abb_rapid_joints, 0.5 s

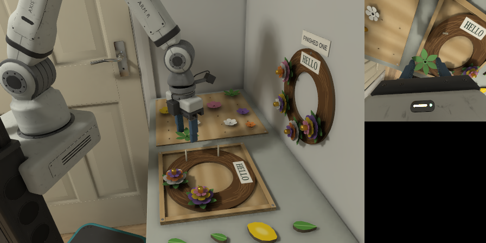R joints 78 27 124 0 29 -43, 146 -423 81, 0 -1 -100, -58 -81 1, 55. Torso joints 526. Base. Camera -473 -663 499, 81 33 -50, 33 -94 -8
MoveAbsJ [78.5,27.2,123.6,-0.2,28.6,-42.6], vmax, fine, tool0;
g_MoveTo 54.9;
Set_torso [525.7];
Set_base [0.0,0.0,0.0];

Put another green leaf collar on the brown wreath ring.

MoveAbsJ [78.9,27.1,123.6,-0.3,28.7,-43.4], vmax, fine, tool0;
g_MoveTo 53.8;
Set_base [0.1,0.0,0.0];
